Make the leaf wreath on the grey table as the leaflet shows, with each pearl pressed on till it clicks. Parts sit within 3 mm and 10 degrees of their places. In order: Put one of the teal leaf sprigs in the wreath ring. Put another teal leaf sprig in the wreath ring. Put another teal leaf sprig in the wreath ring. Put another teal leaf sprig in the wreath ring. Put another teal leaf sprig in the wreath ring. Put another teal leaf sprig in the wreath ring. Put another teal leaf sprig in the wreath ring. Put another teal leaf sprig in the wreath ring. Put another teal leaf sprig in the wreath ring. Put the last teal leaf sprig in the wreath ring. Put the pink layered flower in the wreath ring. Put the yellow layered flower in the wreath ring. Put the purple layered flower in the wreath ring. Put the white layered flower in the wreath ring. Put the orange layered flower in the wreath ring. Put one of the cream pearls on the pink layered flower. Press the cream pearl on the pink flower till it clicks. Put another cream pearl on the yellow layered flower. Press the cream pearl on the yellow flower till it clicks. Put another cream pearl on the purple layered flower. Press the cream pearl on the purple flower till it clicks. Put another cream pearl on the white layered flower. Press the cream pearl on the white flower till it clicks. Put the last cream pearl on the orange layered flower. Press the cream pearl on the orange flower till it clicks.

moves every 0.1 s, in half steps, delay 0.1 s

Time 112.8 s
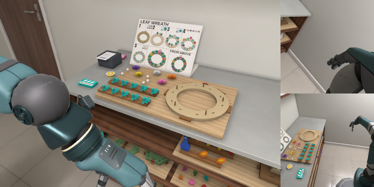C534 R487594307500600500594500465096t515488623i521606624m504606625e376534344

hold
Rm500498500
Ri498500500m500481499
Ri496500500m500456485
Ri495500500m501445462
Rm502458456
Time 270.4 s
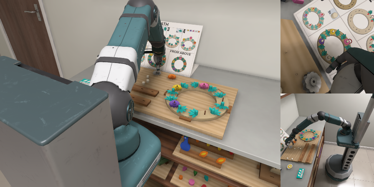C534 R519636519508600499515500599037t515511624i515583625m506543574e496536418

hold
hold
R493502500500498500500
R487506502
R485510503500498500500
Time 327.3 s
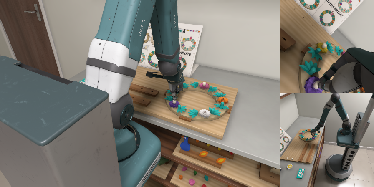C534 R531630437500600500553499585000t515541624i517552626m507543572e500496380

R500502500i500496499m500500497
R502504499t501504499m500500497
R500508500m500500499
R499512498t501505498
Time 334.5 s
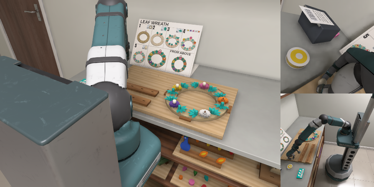C534 R466639519492600500508500600003t515533624i516559626m507544566e473533419

R509446492
R524450478500504500500
R544464454500508500500
R567480430500510500500
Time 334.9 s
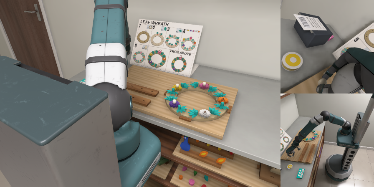C534 R470629514492600501511500599003t515533624i516559626m507544564e475523414

R584492412500514500500
R592500402498516501500
R595502400498518501500
R598504398497520499500
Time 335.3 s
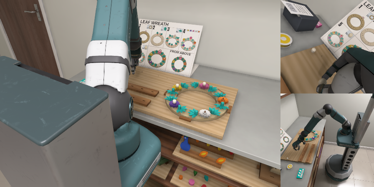C534 R491628492492600503524499597003t515533624i516559626m507544564e483511405

R600504397497522499500
R600504397500522500500
R601502399500524500500
R603502397497526499500
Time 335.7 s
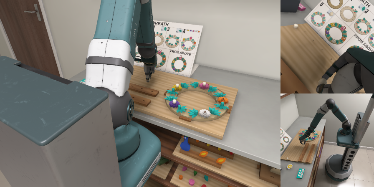C534 R508629473493600504538499592003t515533624i516559626m507544564e491504395

R603504397497528499500
R602504396499528498500
R603504395499530498500
R603504395500532500500
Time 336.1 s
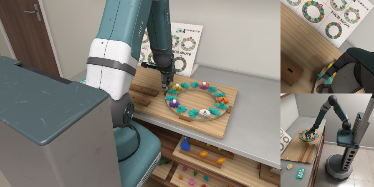C534 R528629452493600505556499583003t515533624i516559626m507544564e499500386

R603504395498534501500
R603502395497534499500
R601502399499532498500
R595504405499532498500
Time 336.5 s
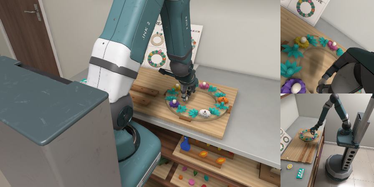C534 R548630431494600506574500567003t515533624i516559626m507544564e507498377

R576504422499526498500
R552502447499516498500
R530500469499510498500
R518500484
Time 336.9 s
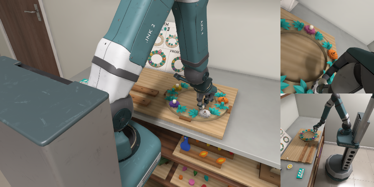C534 R558630419495600507583500556003t515533624i516559626m507544564e511498373

R511500491
hold
R503500498
hold
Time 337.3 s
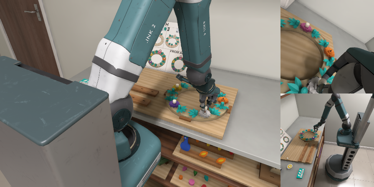C534 R560630418496600507583500556003t515533624i516559626m507544564e512498372

R502500499
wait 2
R500504500
R500508500
R501510502t502507498
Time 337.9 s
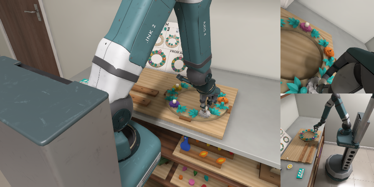C534 R560631418496600507583500556003t515533624i516559626m507544564e513498373

R500508500
R500510500
R500510500
R500508500
